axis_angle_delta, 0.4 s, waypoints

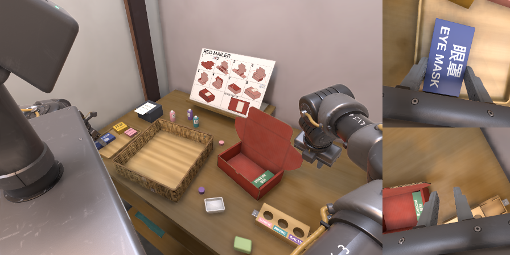R 699 -101 231, 43 1 -90, 4 -100 0, 26. L 167 710 27, 33 11 -94, 31 -95 0, 61. Base. Camera 132 -267 751, 42 66 -62, 82 -57 -5

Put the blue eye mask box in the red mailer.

right position: 0.0 0.0 0.0
left position: 0.7 -0.6 7.3; rotation: 0.11 -0.35 -0.93 0.3; gripper: 5.9
base: 0.0 0.0 0.0
